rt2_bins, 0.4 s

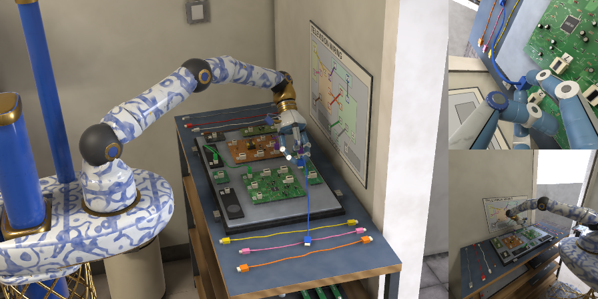R 624 93 107, -1 -75 -67, 1 67 -75, 23, tips 0 29 102, 14 4 150, -15 4 150. Base. Camera 119 -1454 1053, 15 86 -49, 98 -21 -6

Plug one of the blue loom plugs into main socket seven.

0 128 129 125 128 128 128 239 128 128 128 128 128 128 128 128 128 128 128 128
